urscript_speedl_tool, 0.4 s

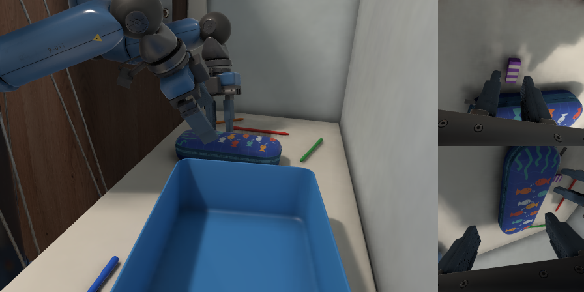R -15 203 674, 46 80 38, -12 -37 92, 94. L 16 281 852, 10 96 -25, 93 -18 -32, 31. Base. Camera 317, 2 36 93, 100 -4 0

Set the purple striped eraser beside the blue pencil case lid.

speedl(in_tool([0.000, 0.000, 0.000, 0.00, 0.00, 0.00]), a=5) # right
rq_move(0) # right
speedl(in_tool([-0.002, 0.000, 0.045, -0.01, 0.00, 0.00]), a=5) # left
rq_move(255) # left
set_base([0.000, 0.000, 0.000])
